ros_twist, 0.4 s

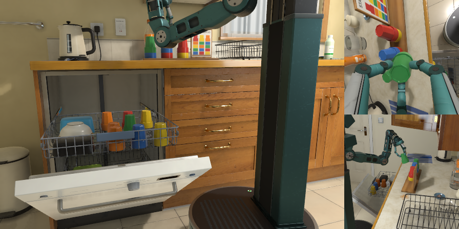R 323 -411 1097, -19 -48 -86, 46 73 -51, 44, tips 0 -31 152, 24 14 152, -27 16 152. Base. Camera 440 983 890, -10 -98 -19, -99 11 -1

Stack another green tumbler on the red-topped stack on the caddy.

twist: {linear: {x: -0.139, y: -0.199, z: 0.115}, angular: {x: 0.32, y: 0.12, z: -0.10}}
gripper: {position: 0.029}
thumb: {thumb_x: 0.000, thumb_y: 0.000, thumb_z: 0.000}
index: {index_x: 0.003, index_y: 0.000, index_z: 0.002}
middle: {middle_x: 0.000, middle_y: 0.000, middle_z: 0.000}
cmd_vel: {linear: {x: 0.000, y: 0.000}, angular: {z: 0.000}}
